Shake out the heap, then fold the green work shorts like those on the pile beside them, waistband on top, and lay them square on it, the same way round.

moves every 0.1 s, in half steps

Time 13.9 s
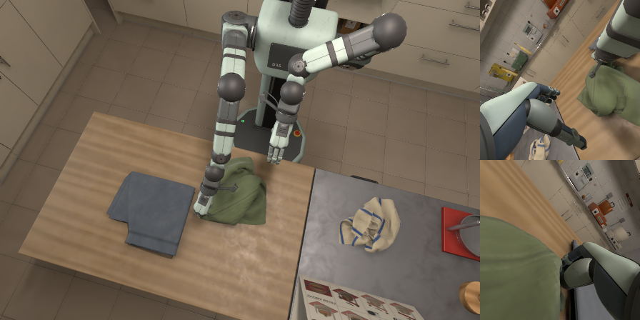C568 R478778306494599487457486411000t513530605i518541605m503539605r490538602e503685386 L537715349500600500524500597081t513510603i518411604m503411605r489410602e601636393

R522440506 L528494496
R522438506500498500500 L531492495
R520440505e493454515 L528494496
R520438505501498498500e489456514 L526494495
R517438506 L525494494
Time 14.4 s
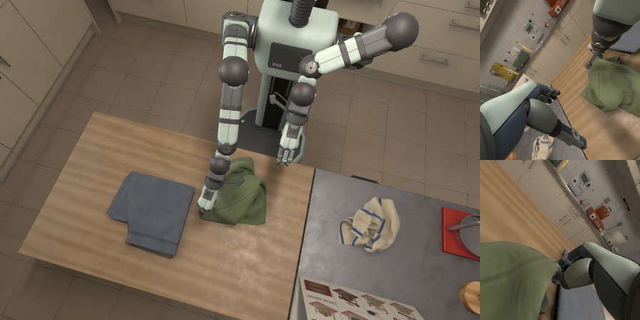C568 R484761307494599487459486410000t513530605i518541605m503539605r490538602e504671390 L545714347500600500524500597081t513510603i518411604m503411605r489410602e609636393

R517438506500498500500 L526494495
R516434508500496500500 L528494496
R515434509501496498500 L528494496
R513432510501496498500 L526494495
R512432512 L526494495
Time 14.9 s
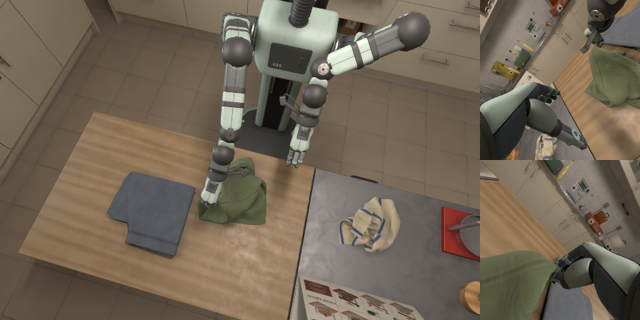C568 R488744309495599488461487409000t513530605i518541605m503539605r490538602e507658396 L552713345500600500524500597081t513510603i518411604m503411605r489410602e616636394

R512430512500496500500 L526494495
R513430510 L525492497
R512430512503496499500 L525494497
R512430512503496499500 L526494495
R510430511501496498500 L526494495
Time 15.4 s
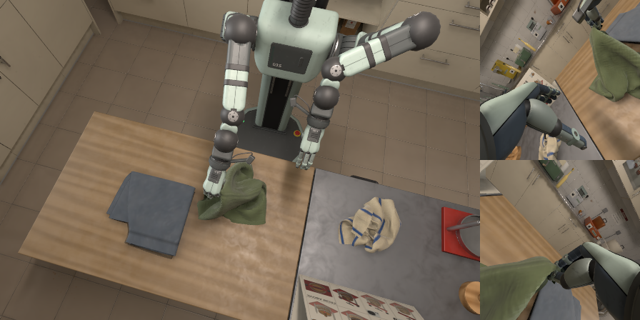C568 R492725312495599489465488407000t513530605i518541605m503539605r490538602e509648405 L560711342500600500524500597081t513510603i518411604m503411605r489410602e623636395

R510430511501496498500 L526494495
R512430512 L525494497
R512430512500496500500 L525494497
R513430510501496498500 L526494495
R512432512501496498500 L526492495
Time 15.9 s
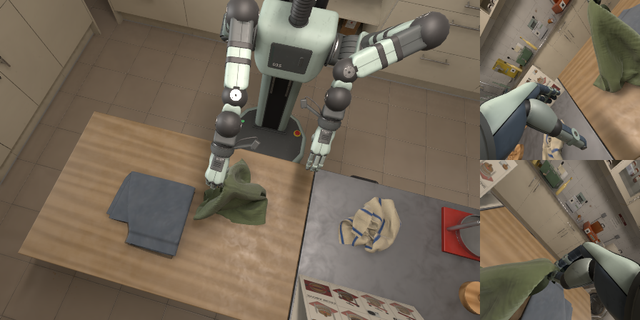C568 R495706314497599489468489406000t513530605i518541605m503538605r490538602e510640412 L567710340500600500524500597081t513510603i518411604m503411605r489410602e629637396

R512432512503496499500 L526492495
R512430512503496499500 L525494497
R512428512500496500500 L525494497e524510496
R512430512500496500500 L525494497
R512430512501496498500 L526494495
